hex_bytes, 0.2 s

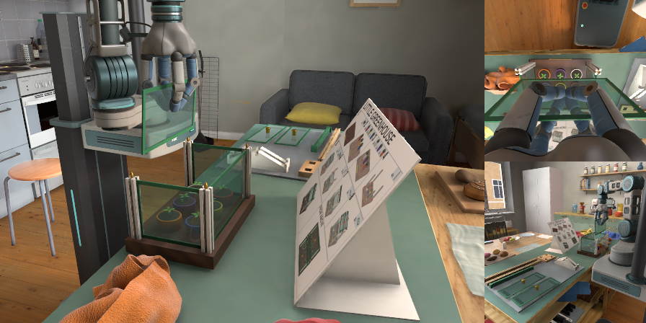R -144 165 792, 1 100 0, 89 0 46, 4, tips 0 -12 156, 12 0 156, 0 11 156, -11 0 156. Base. Camera 1234, 0 35 94, 100 -1 0

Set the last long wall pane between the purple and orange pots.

7D373689E7F78087FEFFF8007F18037FF8007F2800800800800800800800800800
